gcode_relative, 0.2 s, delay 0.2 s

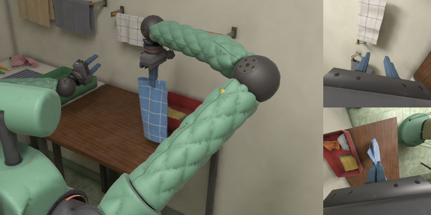R 675 11 317, 0 -1 -100, -100 -4 0, 2. L 818 435 256, 96 0 27, 27 0 -96, 40. Camera -357 -710 903, 73 48 -48, 56 -83 2

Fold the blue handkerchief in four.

T1 G91 G1 X5.9 Y0.6 Z2.5 A0.2 B0.1 C6.2 S3.1
T2 G91 G1 X3.7 Y1.5 Z0.8 A-0.1 B-2.1 C0.0 S40.3
